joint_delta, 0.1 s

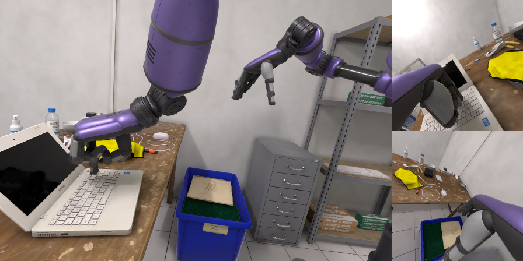R joints 109 11 -82 108 69 -100 93, 660 67 332, 0 0 -100, 100 0 0, 168, tips 26 -19 216, 37 182 218, 7 183 219, -22 184 213, -49 181 180. L joints -42 131 9 107 45 -54 133, 777 750 56, 18 12 -98, -55 -81 -20, 0, tips 37 -77 140, 30 -82 217, 10 -77 130, -17 -70 116, -39 -68 104. Torso joints 396. Camera 172 932 350, 68 -70 -22, -69 -71 13

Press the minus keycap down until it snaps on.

R500500500499501500499500 L492496503501486498512500t500500500i499498501m500500500r500500500l500500500
